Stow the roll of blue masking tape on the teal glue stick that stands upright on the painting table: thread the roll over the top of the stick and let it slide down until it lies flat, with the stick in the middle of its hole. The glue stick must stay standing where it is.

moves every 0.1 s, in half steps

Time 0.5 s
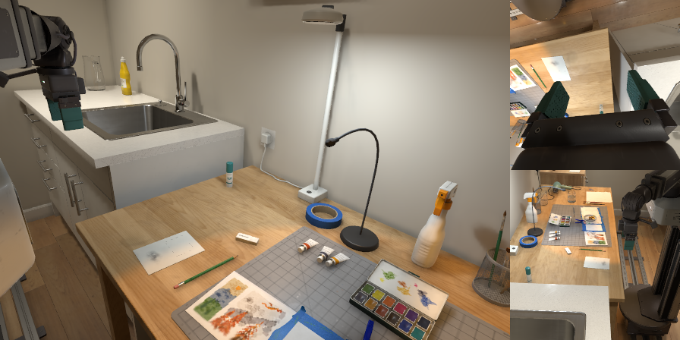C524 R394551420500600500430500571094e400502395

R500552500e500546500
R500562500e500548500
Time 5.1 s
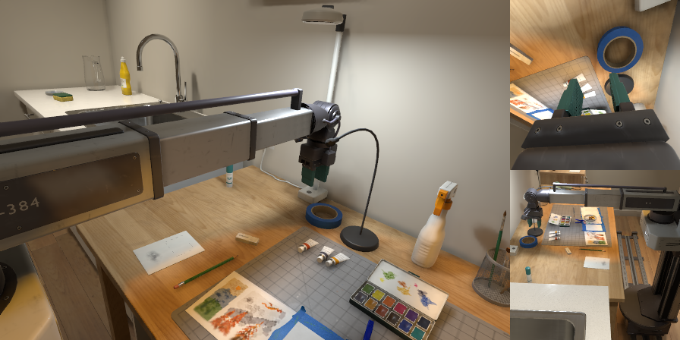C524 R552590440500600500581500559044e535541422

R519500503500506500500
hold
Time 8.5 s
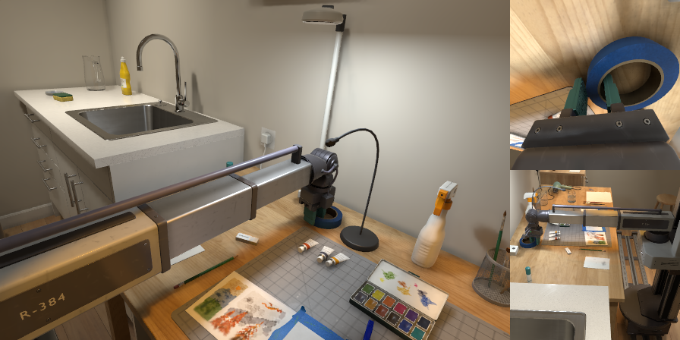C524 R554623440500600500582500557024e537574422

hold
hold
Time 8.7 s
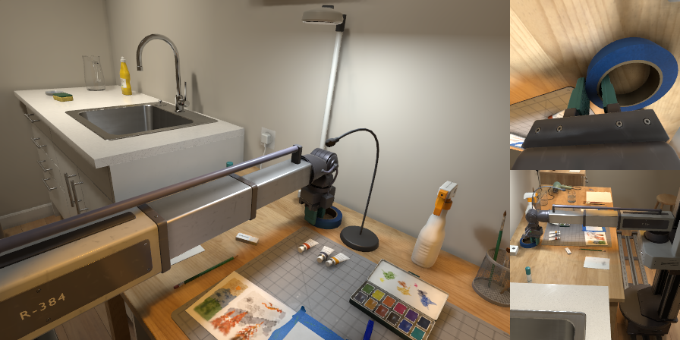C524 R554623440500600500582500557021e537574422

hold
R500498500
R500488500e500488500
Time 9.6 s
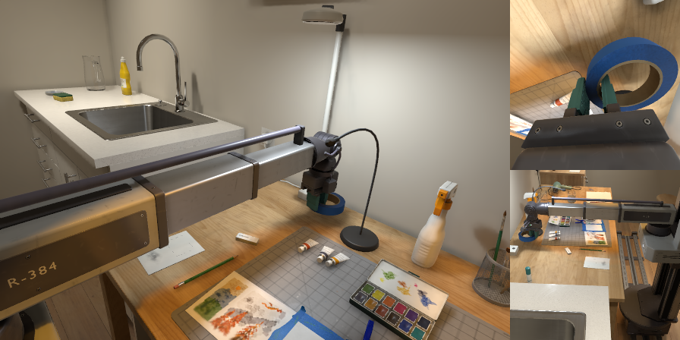C524 R554609440500600500582500557021e537562422

R500438500e499452498
R500438500e500452500
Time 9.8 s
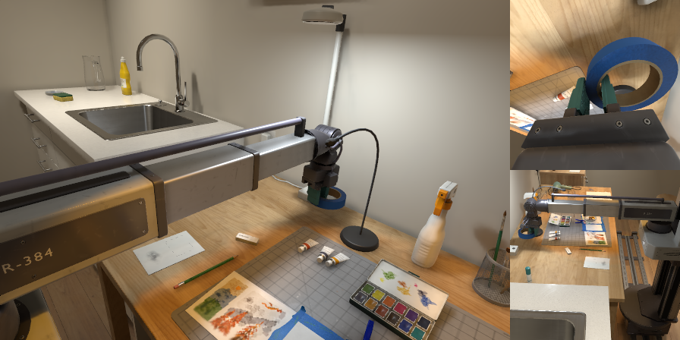C524 R554604440500600500582500557021e537557422

R500440500e497452499
R500450500e497452499
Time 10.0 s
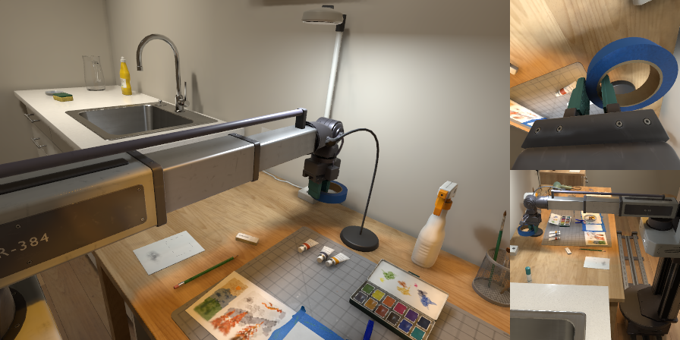C524 R554599440500600500582500557021e537552422

R500466500e499468498
hold
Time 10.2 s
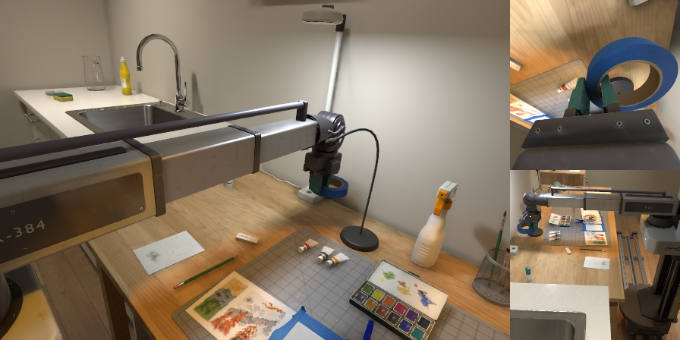C524 R554596440500600500582500557021e537547422

hold
hold
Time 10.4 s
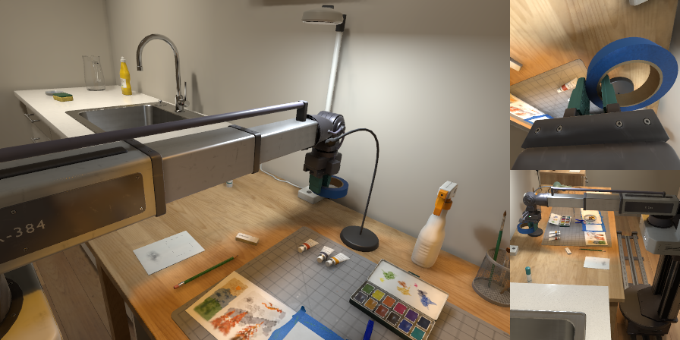C524 R554596440500600500582500557021e537547422

hold
hold
R475500517503500497500
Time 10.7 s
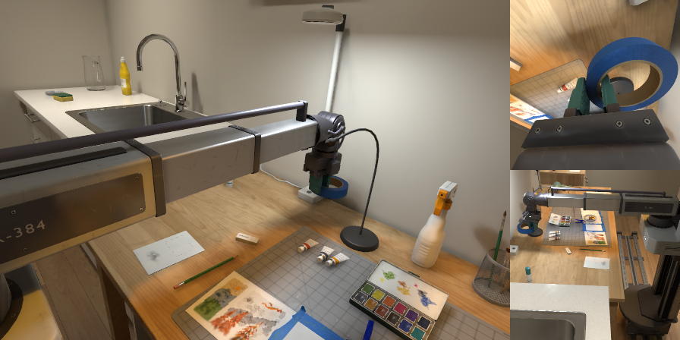C524 R554596440500600500582500557021e537547422

R447500534504500494500
R416500553505500491500
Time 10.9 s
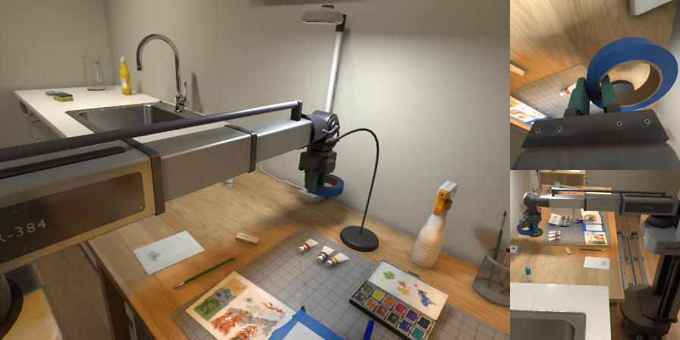C524 R550596443502600501582498557021e532547424

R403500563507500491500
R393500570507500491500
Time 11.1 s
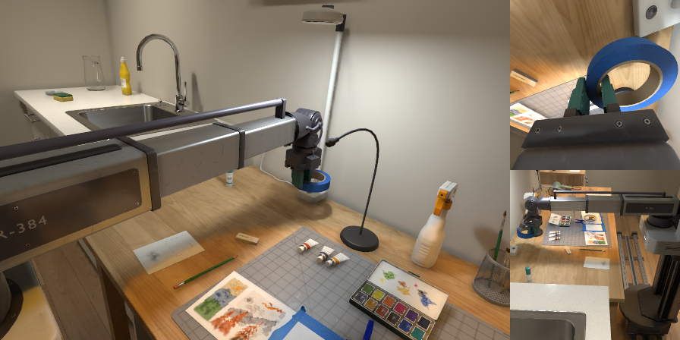C524 R543596447504600502582495556021e522548428

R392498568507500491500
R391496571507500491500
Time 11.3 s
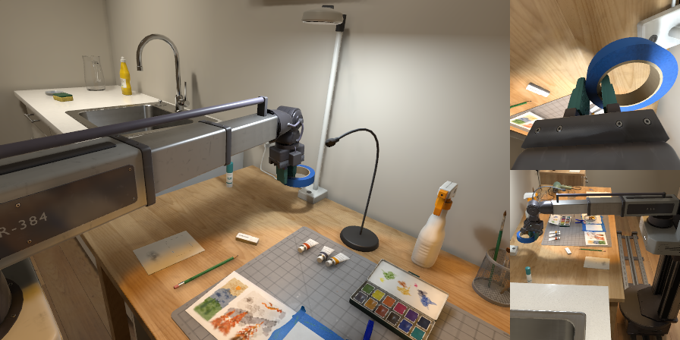C524 R529596456508600505582490556021e511548433

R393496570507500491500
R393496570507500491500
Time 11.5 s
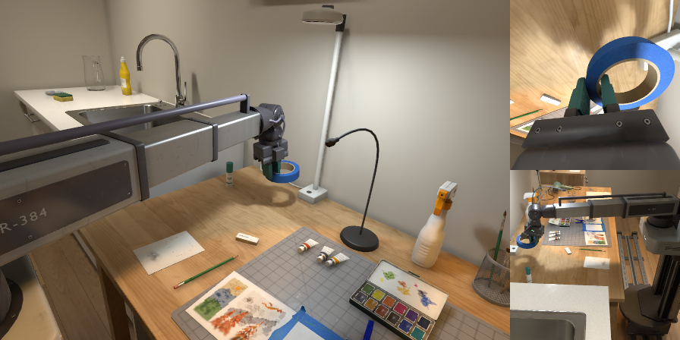C524 R521596461511599507582487556020e500547438

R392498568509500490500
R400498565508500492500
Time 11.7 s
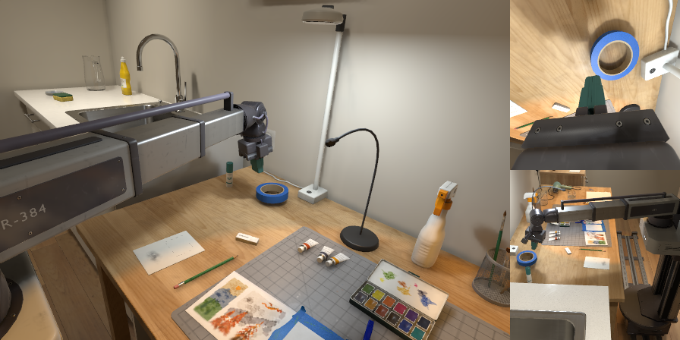C524 R508595470515598510581482555000e489547442

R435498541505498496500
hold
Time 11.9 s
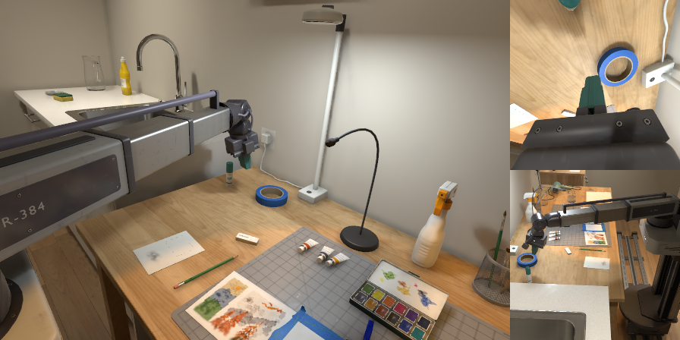C524 R499595475517598512581479555000e481548446

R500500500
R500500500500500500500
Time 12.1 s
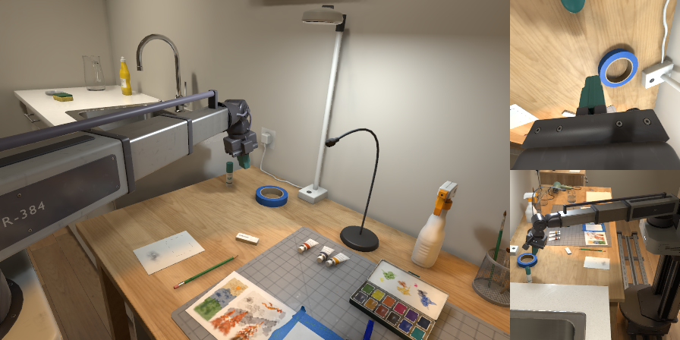C524 R499595475517598512580479556000e481548446

hold
R507502497499502503540
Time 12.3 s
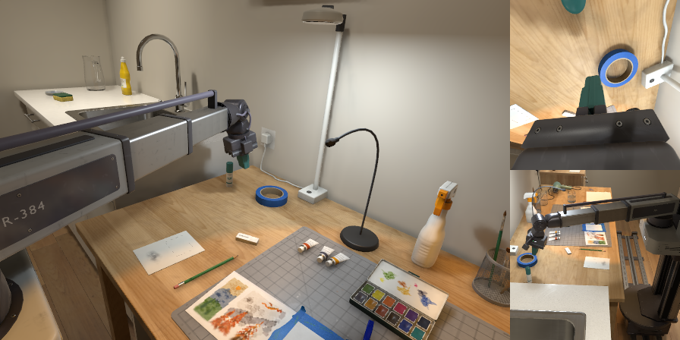C524 R499595475518598512580479556000e481548446

R535504485494512511540
R560506477487520521540
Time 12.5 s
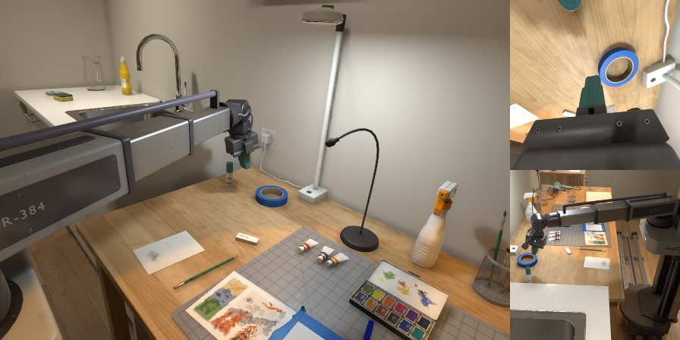C524 R501596474515598510582482554000e484548446

R571506474485524526540
R565504479487522525540
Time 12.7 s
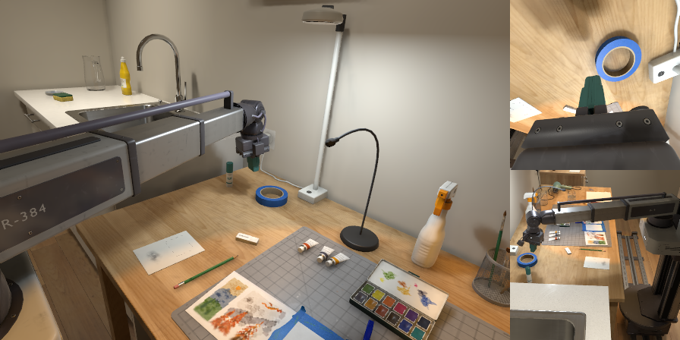C524 R509596471507600504588492547003e494548447

R538502488492514517540
R515500496496506506532
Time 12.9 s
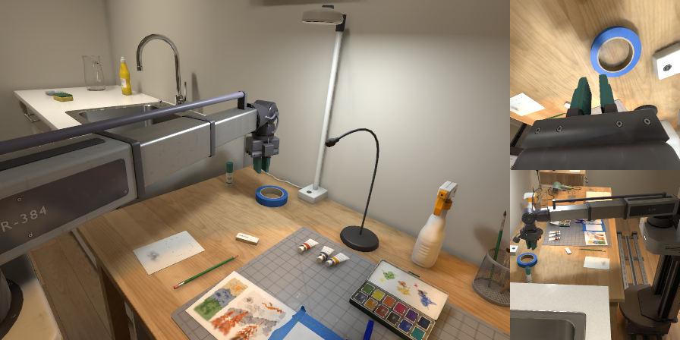C524 R514596470500600500591500542021e501548448

hold
hold
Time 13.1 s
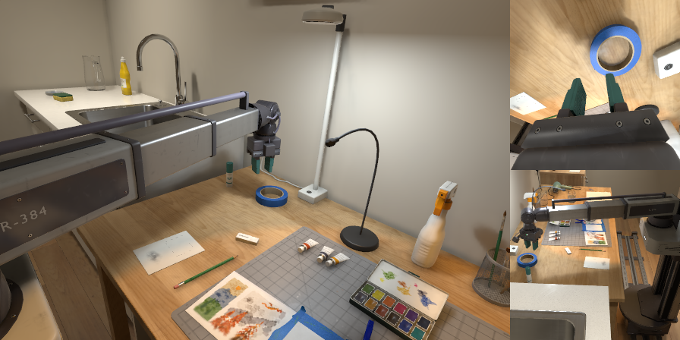C524 R514596470500600500591500542034e501548448

hold
hold
R498502501
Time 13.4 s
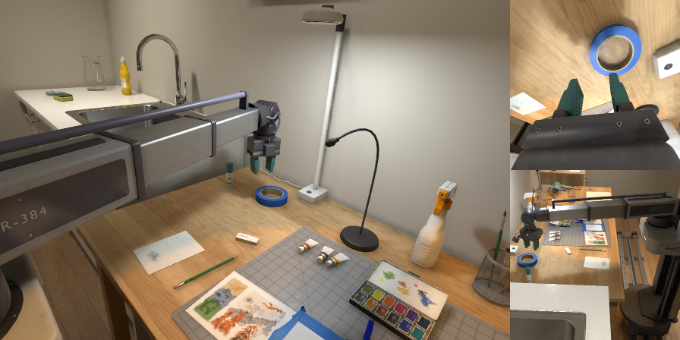C524 R514596470500600500591500542044e501548448

R500510500e499510498
R500526500e499526498
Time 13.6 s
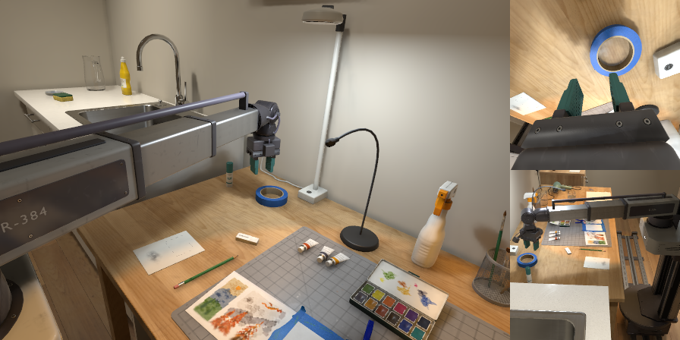C524 R514597470500600500591500542044e501548448

R500542500e501540497
R500556500e499548498
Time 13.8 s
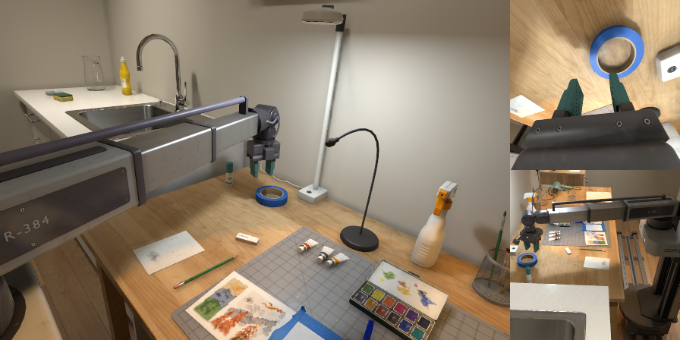C524 R514601470500600500591500542044e501552448

R500562500e499548498
R500560500e499548498
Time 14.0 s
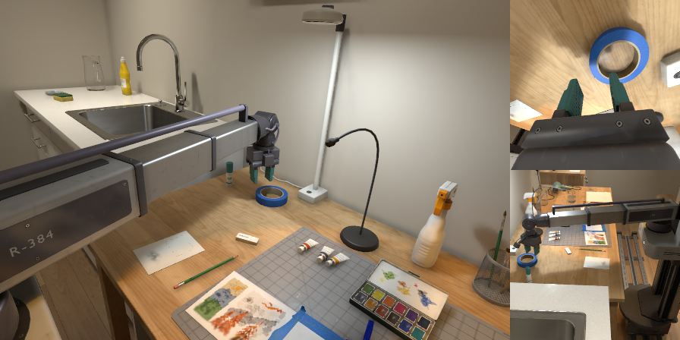C524 R514606470500600500591500542044e501557448

R500562500e499548498
R500562500e499548498
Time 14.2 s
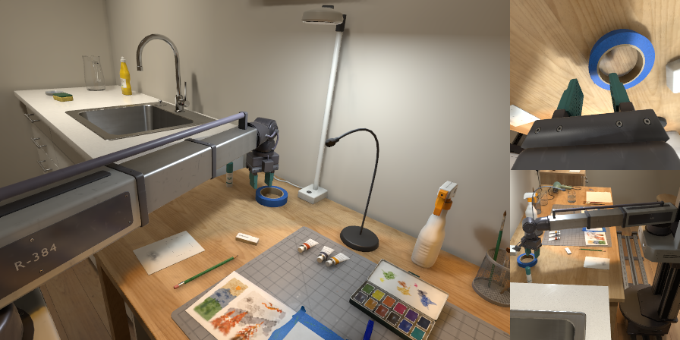C524 R514611470500600500591500542044e501562448

R500562500e499548498
R500558500e499548498
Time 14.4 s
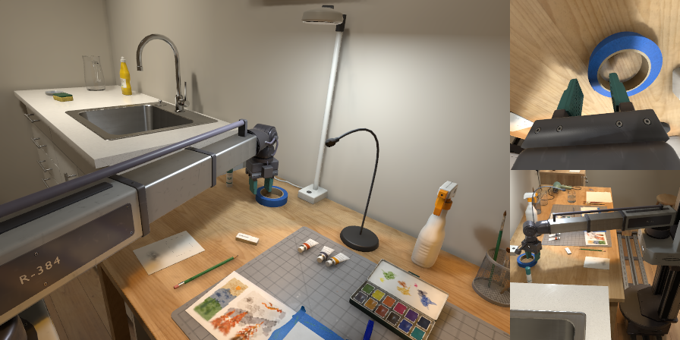C524 R514616470500600500591500542044e501567448

R500548500e499548498
R500532500e499532498
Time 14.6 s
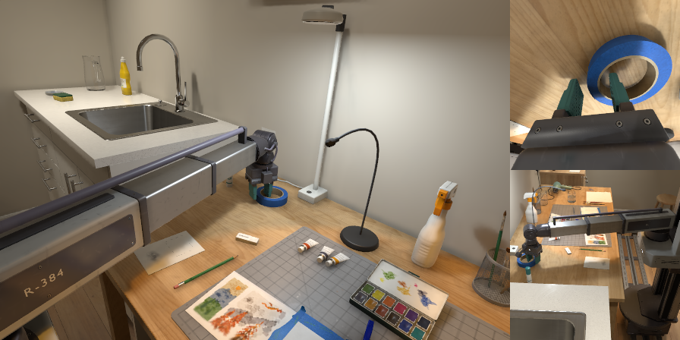C524 R514621470500600500591500542044e501572448

hold
hold
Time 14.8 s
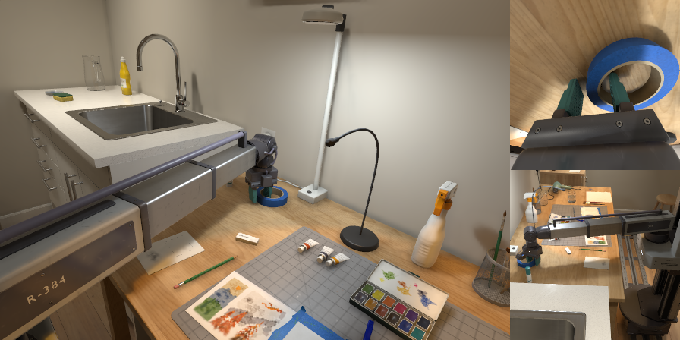C524 R514623470500600500591500542044e501574448

hold
hold
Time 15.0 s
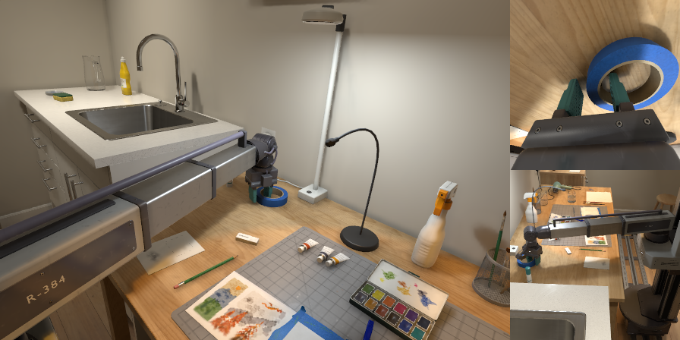C524 R514622470500600500591500542044e501574448

R500500500500500500460
R500500500500500500460
R500500500500500500460
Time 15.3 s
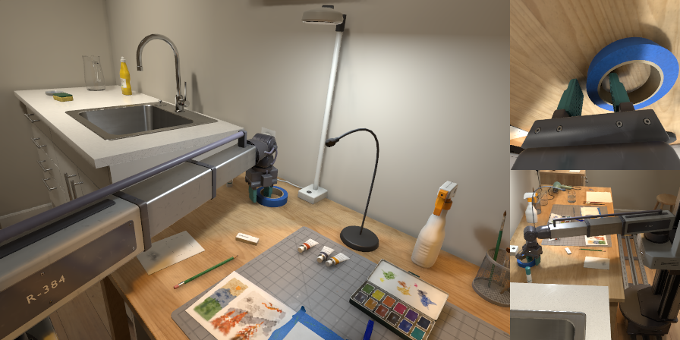C524 R514622470500600500591500542042e501574448

hold
R500500500500500500463
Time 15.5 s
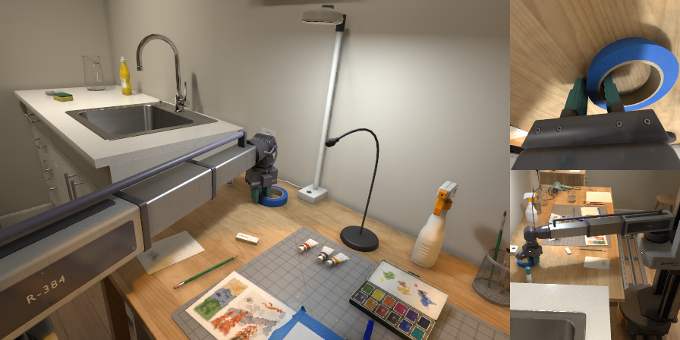C524 R514622470500600500591500542024e501574448

hold
hold
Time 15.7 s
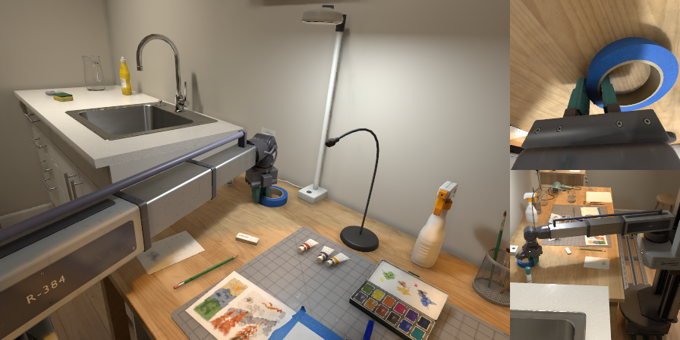C524 R514622470500600500591500542021e501574448

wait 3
R500498500
R500490500e499490498
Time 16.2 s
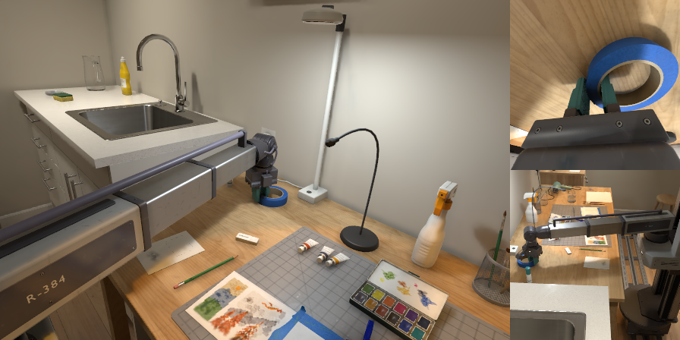C524 R514622470500600500591500542021e501574448

R500476500e499476498
R500458500e499462498
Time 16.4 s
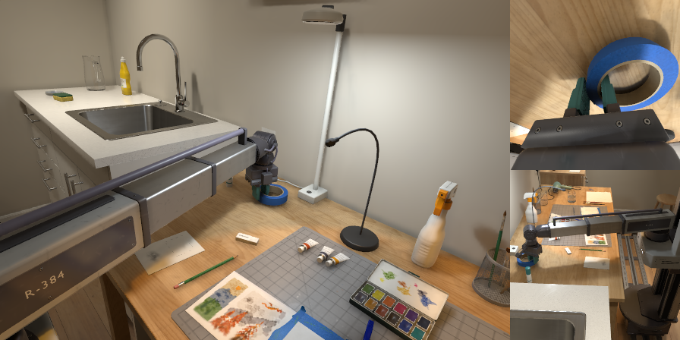C524 R514620470500600500591500542021e501572448

R500444500e499452498
R500436500e499450498
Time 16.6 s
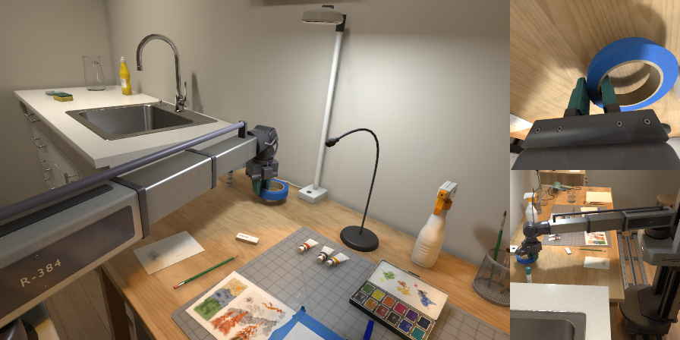C524 R514614470500600500591500542021e501567448

R500438500e499452498
R500438500e499452498
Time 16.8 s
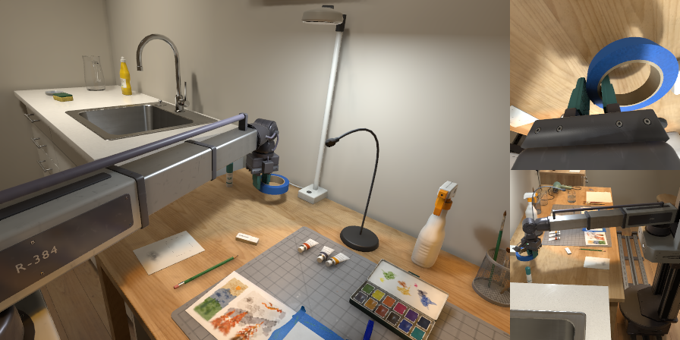C524 R514611470500600500591500542021e501562448

R500440500e499452498
R500438500e499452498
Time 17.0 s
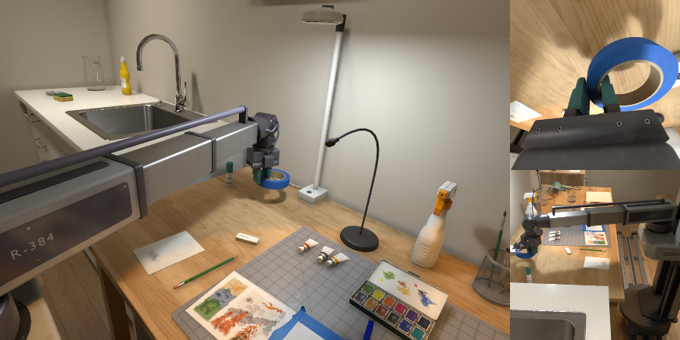C524 R514604470500600500591500542021e501557448

R500440500e499452498
R500448500e499452498
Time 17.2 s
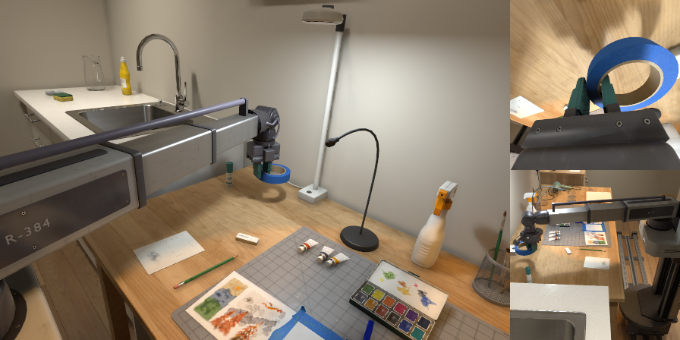C524 R514599470500600500591500542021e501552448

R500464500e499466498
hold
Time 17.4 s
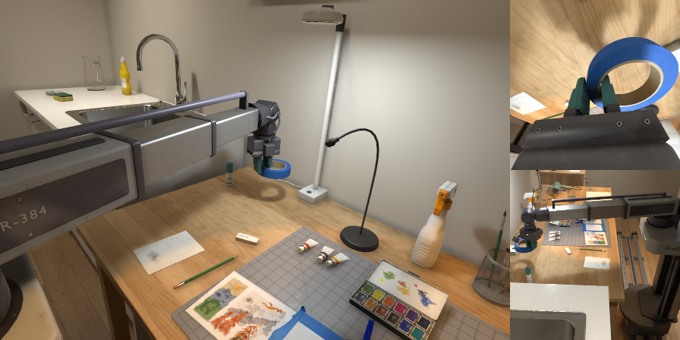C524 R514596470500600500591500542021e501547448

hold
hold
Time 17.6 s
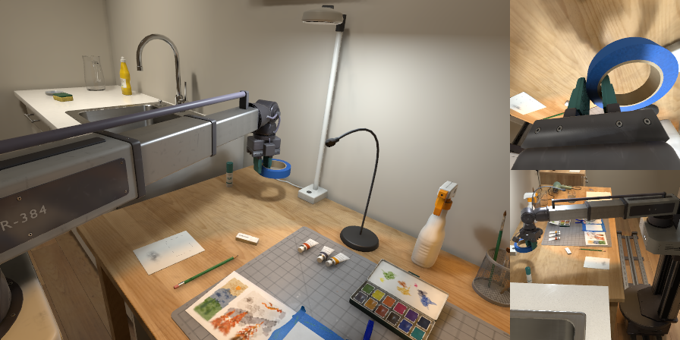C524 R514596470500600500591500542021e501547448

hold
hold
R472500512504492494500
